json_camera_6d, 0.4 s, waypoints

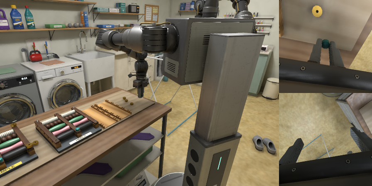R 380 -344 1123, -1 92 40, -93 13 -34, 110. L 9 17 1187, -1 91 41, 66 -30 69, 18. Base. Camera 582, 1 -92 -40
{"right": {"position": [0.380, -0.344, 1.123], "rotation": [0.363, 0.377, -0.852, -0.932, 0.133, -0.338], "gripper": 0.110}, "left": {"position": [0.009, 0.017, 1.187], "rotation": [-0.747, -0.277, 0.604, 0.665, -0.297, 0.686], "gripper": 0.018}, "base": [0.000, 0.000, 0.000]}

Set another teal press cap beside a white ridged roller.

{"right": {"position": [0.378, -0.344, 1.122], "rotation": [0.363, 0.377, -0.852, -0.932, 0.134, -0.337], "gripper": 0.110}, "left": {"position": [-0.147, 0.030, 1.122], "rotation": [-0.748, -0.274, 0.605, 0.664, -0.297, 0.686], "gripper": 0.000}, "base": [0.000, 0.000, 0.000]}
